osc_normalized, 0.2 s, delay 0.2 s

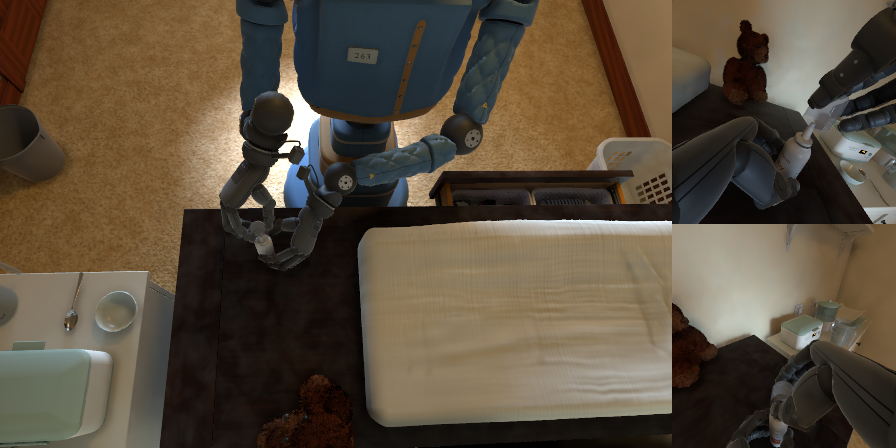R 519 -273 178, 47 24 -85, 46 -89 0, 23, tips 15 26 123, 25 64 125, 6 67 125, -14 58 121. L 521 -268 61, 11 -86 -49, -99 -12 -1, 27, tips 18 -24 123, 25 -67 124, 6 -69 124, -14 -64 121. Camera 786 -175 913, -35 7 -93, 4 100 6

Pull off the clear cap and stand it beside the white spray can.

[-0.004, -0.002, 0.034, 0.000, 0.000, 0.000, 0.83, 0.000, 0.000, 0.000, 0.000, 0.000, 0.000, 0.000, -0.007, -0.004, 0.000, 0.000, 0.000, -0.003, 0.002, 0.014, 0.000, 0.000, 0.000, 0.73, 0.000, 0.000, 0.000, 0.000, 0.000, 0.000, 0.000, 0.000, 0.000, 0.000, 0.000, 0.000]
